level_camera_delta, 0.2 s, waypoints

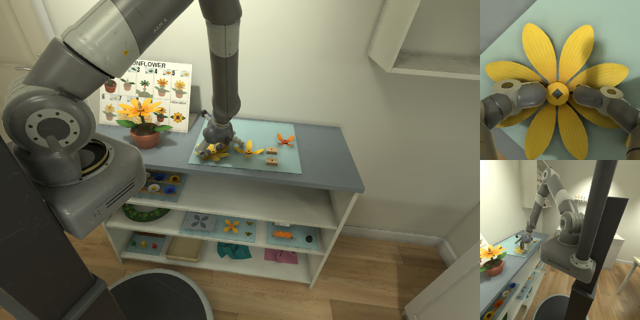R -81 593 807, -19 93 31, 77 -6 64, 26, tips 0 -26 158, 30 125 157, 0 24 160, -30 124 157. Base. Camera 608, 3 62 79, 100 -5 0

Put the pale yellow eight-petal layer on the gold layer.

R500501500500500500491t500505500i500500500m500495500r500500500 B500500500
